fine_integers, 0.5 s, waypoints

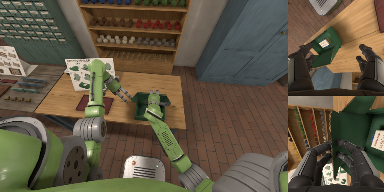R 533 -9 253, 86 1 -51, -51 0 -86, 0, tips 18 -7 146, 18 5 145, -18 5 145, -18 -7 146. L 498 208 252, 1 -35 -94, 57 77 -28, 120, tips 18 69 147, 18 -68 147, -18 -68 146, -18 68 147. Base. Camera 101 10 854, 56 7 -82, 12 -99 0
53303,-851,25334,-15980,15901,-8973,0,1834,-741,14611,1842,510,14487,-1842,515,14463,-1842,-734,14620,49805,20799,25173,8865,28515,-5085,12039,1822,6857,14684,1842,-6782,14650,-1842,-6800,14628,-1842,6788,14673,0,0,0

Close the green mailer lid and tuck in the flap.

52476,-842,22058,-13418,13318,-11161,0,1833,-862,14611,1842,595,14488,-1842,594,14460,-1842,-752,14724,49908,20726,25105,8863,28526,-5088,12038,1826,6776,14688,1842,-6833,14614,-1842,-6817,14615,-1842,6839,14637,10,-5,-1
